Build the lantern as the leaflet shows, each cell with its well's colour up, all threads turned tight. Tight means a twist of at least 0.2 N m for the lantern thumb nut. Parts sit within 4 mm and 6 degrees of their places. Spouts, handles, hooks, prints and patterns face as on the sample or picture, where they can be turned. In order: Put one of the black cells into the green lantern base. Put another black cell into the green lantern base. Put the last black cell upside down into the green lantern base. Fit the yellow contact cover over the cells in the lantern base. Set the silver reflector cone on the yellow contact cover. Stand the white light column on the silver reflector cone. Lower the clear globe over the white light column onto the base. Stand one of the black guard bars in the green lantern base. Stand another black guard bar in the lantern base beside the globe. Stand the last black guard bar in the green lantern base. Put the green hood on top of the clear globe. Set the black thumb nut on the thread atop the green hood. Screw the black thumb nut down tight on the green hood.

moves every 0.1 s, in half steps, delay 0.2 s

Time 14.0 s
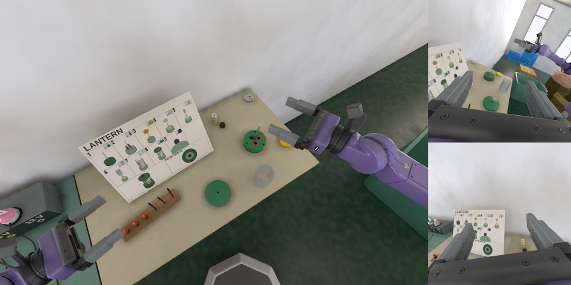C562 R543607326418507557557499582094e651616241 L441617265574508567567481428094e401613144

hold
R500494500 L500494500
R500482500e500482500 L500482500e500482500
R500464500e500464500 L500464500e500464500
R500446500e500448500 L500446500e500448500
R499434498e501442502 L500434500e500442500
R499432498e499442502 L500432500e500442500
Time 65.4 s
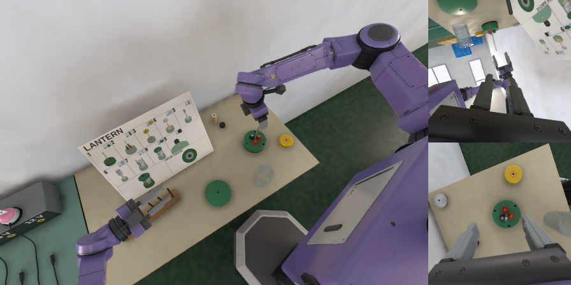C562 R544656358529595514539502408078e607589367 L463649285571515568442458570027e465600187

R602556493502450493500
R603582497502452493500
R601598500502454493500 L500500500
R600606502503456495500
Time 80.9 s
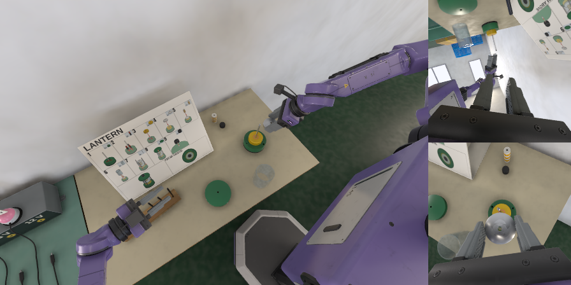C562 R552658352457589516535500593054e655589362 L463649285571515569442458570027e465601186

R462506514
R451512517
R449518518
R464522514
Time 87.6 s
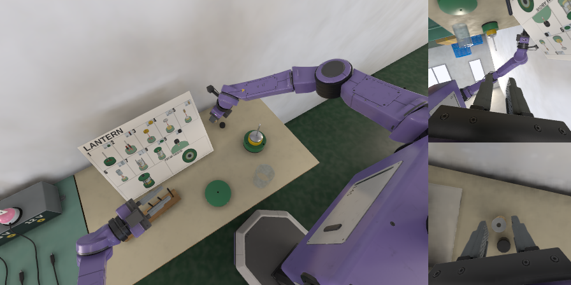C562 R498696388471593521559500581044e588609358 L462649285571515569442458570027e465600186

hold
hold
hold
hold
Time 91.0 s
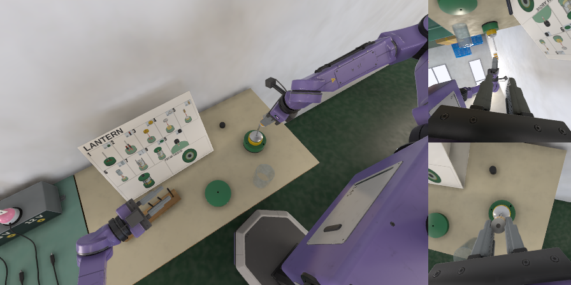C562 R546654354471593521560500580023e640581366 L463649285571515569442458570027e465601186

R499528502
R500520500
hold
hold
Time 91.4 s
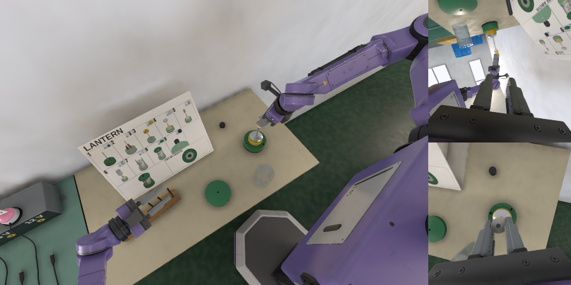C562 R545659355471593521560500580023e638583367 L463649285571515569442458570027e465601186

hold
hold
R502520499
R500540500
R500562500
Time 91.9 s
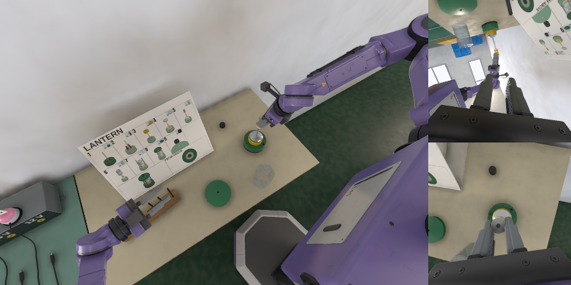C562 R545660355471593521560500580023e637583367 L462649285571515569442458570027e465601186

R500570500
R502570499
R502562499
R502552499
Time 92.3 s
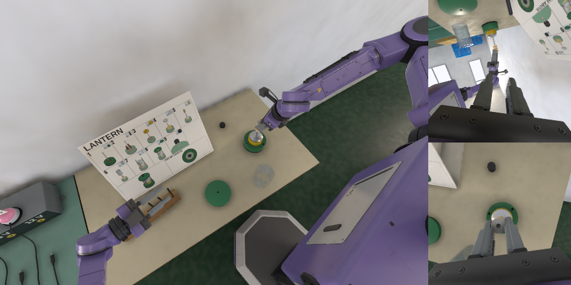C562 R545667355471593521560500580023e635586368 L462649285571515569442458570027e465601186

R500540500
R500526500
hold
hold
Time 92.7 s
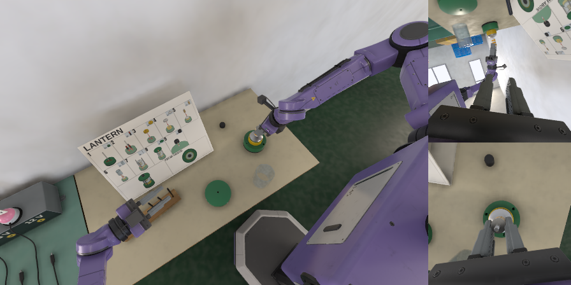C562 R545676355471593521560500580023e633590368 L462649285571515569442458570027e465601186

hold
R500502500500500500513
hold
R500500500
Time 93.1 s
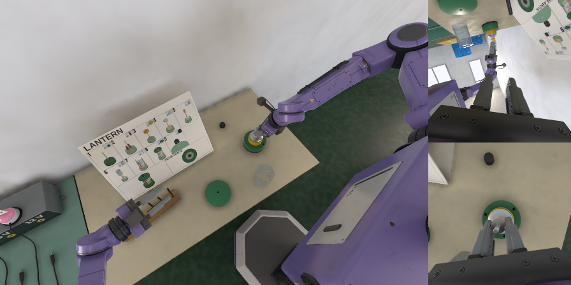C562 R545678355471593521560500580023e632590369 L462649285571515569442458570027e465601186

hold
R502494499
R507472496
R517446487e529486494
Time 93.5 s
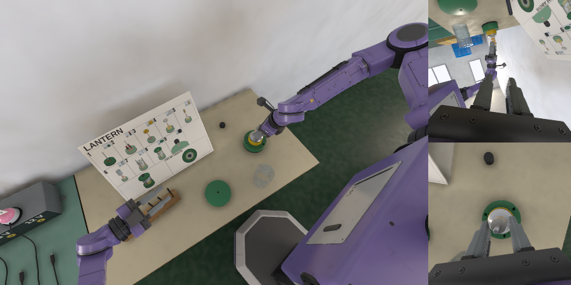C562 R545678355471593521560500580036e632590369 L462649285571515569442458570027e465601186

R534424464499496498500
R547420438499492498500
R536440403498480492500
R513468377495468489540
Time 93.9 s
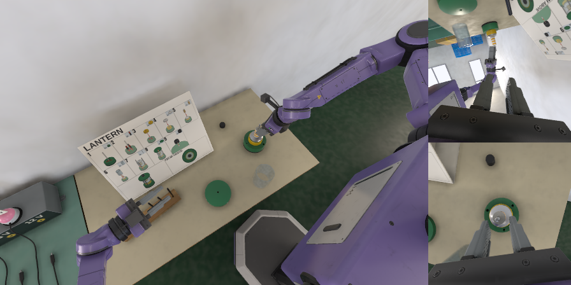C562 R548670352471593521559500581036e636588368 L462649285571515568442458570027e465601186

R491492358494458485540
R479508350491456484537
R480520346491456484500
R484528355492460486500
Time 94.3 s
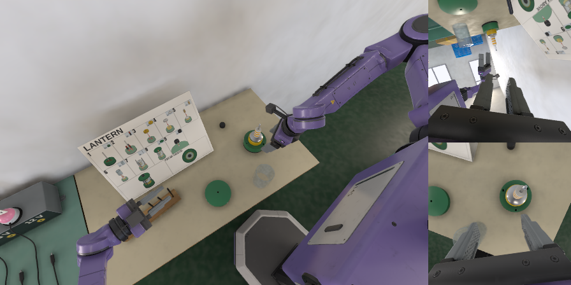C562 R550664334473595515545499589088e634584368 L463648285571515568442458570027e465601186

R491544390495470491500
R496552433497482495500
R498544469
R501528489
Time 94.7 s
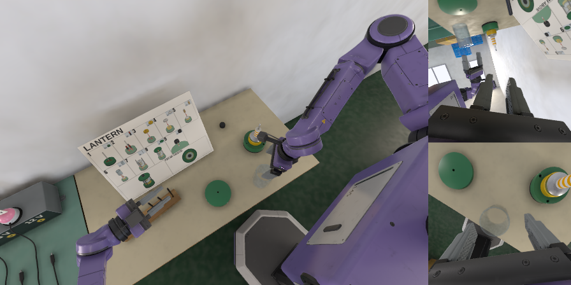C562 R547669313478597507526499597088e613584368 L462649285571515569442458570027e465601186

hold
hold
hold
hold
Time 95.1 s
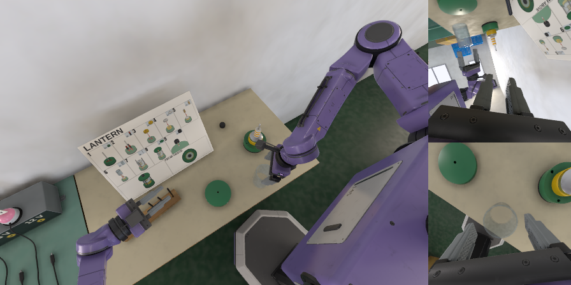C562 R547674311479598506524500597088e608587367 L462649285571515569442458570027e465601186

R498514501
R498528501
R500542500
R500548500
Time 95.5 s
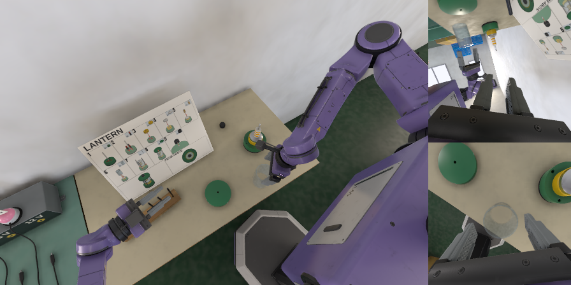C562 R547674311479598505524500597088e608588367 L462649285571515569442458570027e465601186

R502548499
R500542500
R500528500
hold
